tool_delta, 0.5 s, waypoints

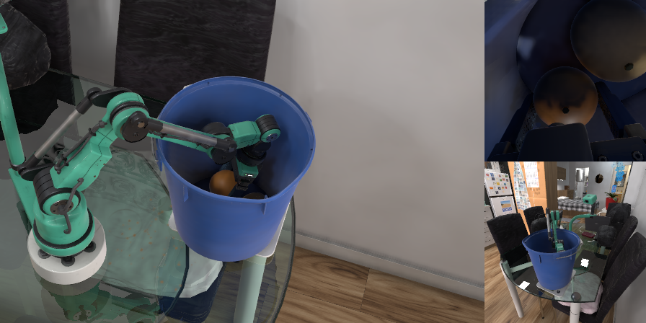R 71 1211 884, -35 94 -6, 15 -1 -99, 65. Camera 1275, 7 79 61, 100 -8 0

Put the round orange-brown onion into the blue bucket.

R500500501500500500511
